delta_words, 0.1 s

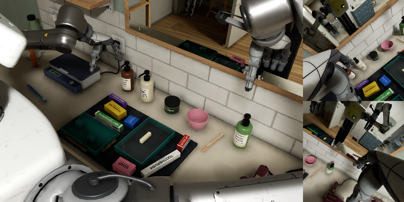R 268 443 627, 0 100 0, 68 0 73, 104, tips 9 -10 133, 25 112 135, 7 113 135, -11 113 131. L -163 643 967, 0 100 0, -68 0 -73, 104, tips 9 10 133, 26 -112 135, 7 -113 135, -11 -43 71. Base. Camera 963, 1 65 76, 100 -1 0

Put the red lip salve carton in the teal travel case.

R right 1 down 1 away 1 L right 23 down 17 near 9 cw 6 close 11t501491501i500508501m500507500r500500500 B500500500
